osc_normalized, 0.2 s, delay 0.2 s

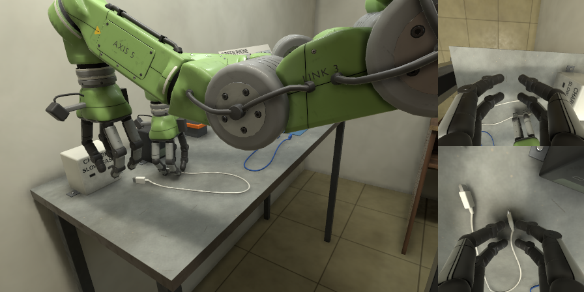R 515 36 16, -4 -2 -100, 31 -95 0, 16, tips 18 -16 146, 18 15 146, -18 14 146, -18 -14 146. L 467 226 121, 0 0 -100, 100 1 0, 23, tips 18 20 146, 18 -20 146, -18 -20 147, -18 20 147. Base. Camera 26 495 343, 55 -74 -38, -82 -57 -5

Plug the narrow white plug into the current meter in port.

[0.020, 0.004, 0.060, 0.000, 0.000, 0.000, 0.68, 0.000, 0.008, 0.001, 0.000, -0.009, 0.001, 0.000, 0.000, 0.000, 0.000, 0.000, 0.000, 0.000, 0.000, 0.000, 0.000, 0.000, 0.000, 0.63, 0.000, 0.000, 0.000, 0.000, 0.000, 0.000, 0.000, 0.000, 0.000, 0.000, 0.000, 0.000, 0.000, 0.000, 0.000]
